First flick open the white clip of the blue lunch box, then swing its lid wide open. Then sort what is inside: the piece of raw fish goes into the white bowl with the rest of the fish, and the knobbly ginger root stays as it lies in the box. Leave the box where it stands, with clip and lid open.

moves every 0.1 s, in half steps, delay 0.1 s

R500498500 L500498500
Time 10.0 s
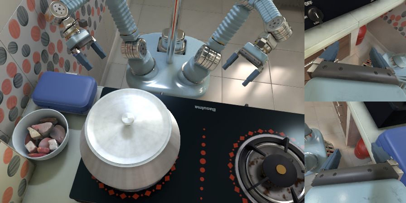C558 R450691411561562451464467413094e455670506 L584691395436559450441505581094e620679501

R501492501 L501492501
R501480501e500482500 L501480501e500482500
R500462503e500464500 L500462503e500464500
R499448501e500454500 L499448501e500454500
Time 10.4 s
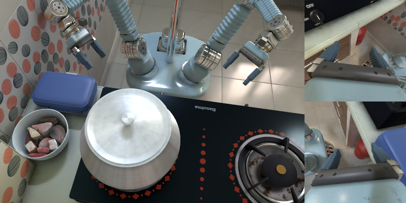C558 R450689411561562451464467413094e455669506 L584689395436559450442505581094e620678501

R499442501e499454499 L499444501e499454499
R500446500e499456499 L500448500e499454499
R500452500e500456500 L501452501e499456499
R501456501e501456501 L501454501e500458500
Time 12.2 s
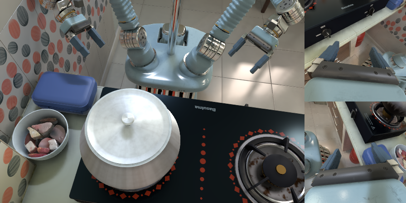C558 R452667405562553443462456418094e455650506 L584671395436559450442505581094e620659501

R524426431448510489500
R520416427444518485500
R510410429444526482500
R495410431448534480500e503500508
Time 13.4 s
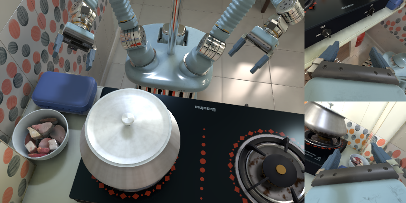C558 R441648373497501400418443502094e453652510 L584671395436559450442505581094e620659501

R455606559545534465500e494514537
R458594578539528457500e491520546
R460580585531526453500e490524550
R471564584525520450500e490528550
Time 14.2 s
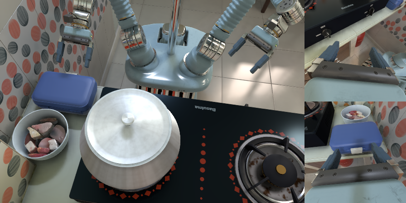C558 R429680399484550415401493515094e450660527 L584671395436559450442505581094e620659501

R501508517505502488500
hold
hold
hold
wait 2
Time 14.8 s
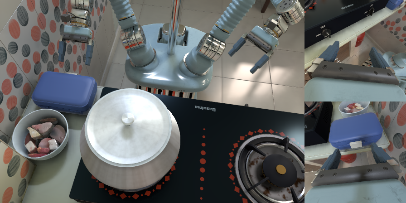C558 R429682402487553416401500516094e449662529 L584671395436559450442505581094e620659501

R500496500
R499494501
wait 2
R500498500
hold
R500498500500500500460
hold
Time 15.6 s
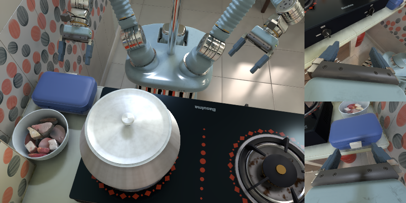C558 R429681402487553416401500516094e449662529 L584671395436559450442505581094e620659501

hold
hold
hold
hold
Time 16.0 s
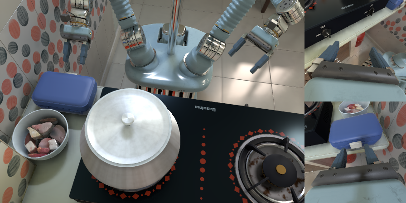C558 R429681402487553416401500516054e449662529 L584671395436559450442505581094e620659501

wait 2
R499502489501500499500e489496488
R496508475504500498500e479494473
R492514464507500498500e472490459
R492514461507498498500e475490456
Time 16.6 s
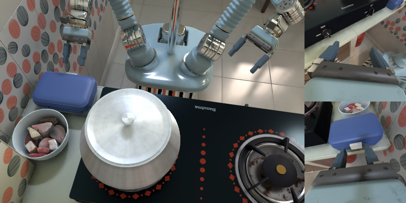C558 R429682400487554417401500516054e447661527 L584671395436559450441505581094e620659501

R494514468e484490464
R496510478501500501500e494492476
R498508485
R498506487
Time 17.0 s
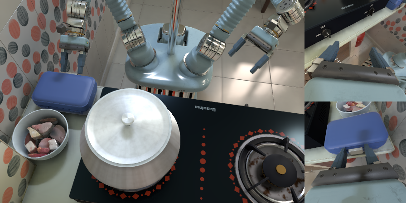C558 R427685393488557419401500515054e444659520 L584671395436559450442505581094e620659501

R498504493
R500504497
hold
hold
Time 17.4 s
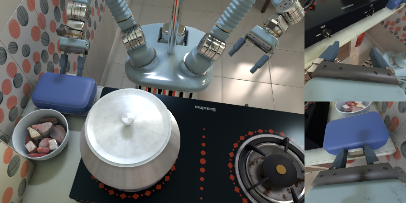C558 R427686391488557419401500515054e444658518 L584671395436559450441505581094e620659501

hold
R500500500501500499460
R500500500501500499460
R501500499500500500460
R500498500500500500460
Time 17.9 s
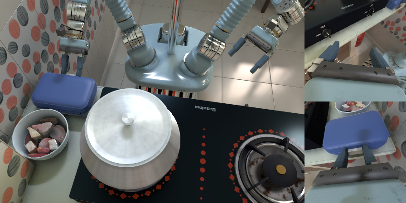C558 R427687391488557419401500515044e444658518 L584671395436559450442505581094e620659501

R500498500500500500490
R500498500500500500490
R500498500500500500490
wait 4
R501500501510500498500
R501500501521500497500
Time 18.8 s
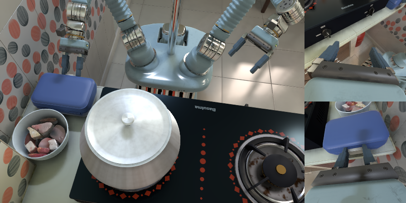C558 R427687391488558419401500515044e444658518 L584671395436559450442505581094e620659501

R500500503528500496500
R502502504531500495500
R500502506534500495500
R500502506534500495500
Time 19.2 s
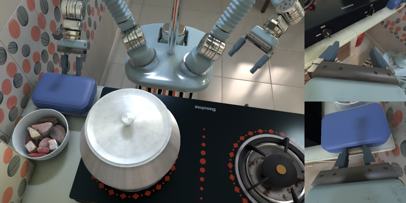C558 R427687392490572432401500515044e443656511 L584671395436559450441505581094e620659501

R500502506531500495500
R502502504528500496500
R500502503518500498500
hold
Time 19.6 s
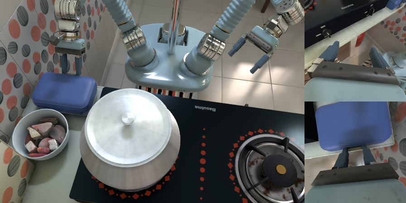C558 R427687393492584447401500515044e445653502 L584671395436559450441505581094e620659501

hold
R500504503513500498500
R500504503521500497500
R501506501527500497500
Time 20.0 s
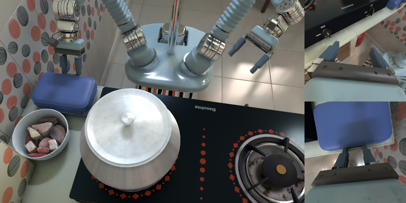C558 R427687393493587452401500515044e446652499 L584671395436559450441505581094e620659501

R500506500525500496500
R500508500518500498500
hold
hold
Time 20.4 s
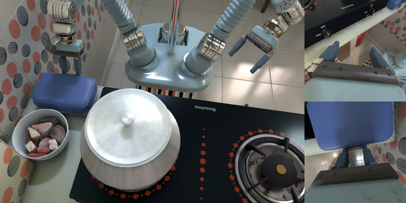C558 R428687393495593463401500515043e448650491 L584671395436559450442505581094e620659501

R499502501490500502510
R500498503479500503500
R500496503469500505500
R501492501465500506500
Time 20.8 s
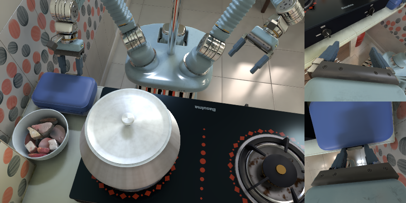C558 R428687393494589455401501515053e447651495 L584671395436559450442505581094e620659501

R500494500462500506500
R500496497463500505500
R498496496463500505500
R498498496463500505500
